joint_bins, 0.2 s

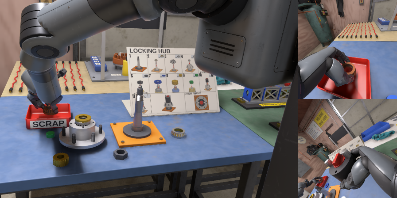R joints -67 62 12 125 14 30 113, 349 -351 275, 41 88 -26, 91 -42 0, 77, tips 10 1 123, 28 93 125, 6 95 125, -17 96 121. L joints 52 47 -90 57 40 -5 94, 716 263 54, 13 -45 -88, -96 -26 0, 45, tips 17 -19 123, 26 -80 127, 6 -81 125, -14 -42 56. Torso joints 841. Base. Camera -294 539 505, 76 -55 -36, -56 -83 8

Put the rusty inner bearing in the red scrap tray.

128 128 128 128 128 128 128 164 128 128 128 128 128 128 128 128 128 128 128 128 125 120 128 115 130 133 125 80 128 128 128 128 128 128 128 128 128 128 128 128 128 128 128 128
